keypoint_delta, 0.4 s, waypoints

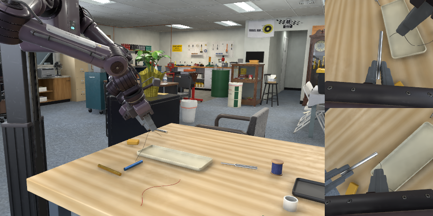R -32 239 911, 42 85 32, 34 17 -92, 0. L -49 258 1003, 64 72 -28, -67 34 -67, 9. Camera 334, 0 18 98, 100 -1 0

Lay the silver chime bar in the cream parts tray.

R506492506505491512507494504 L508497509491499488478513481
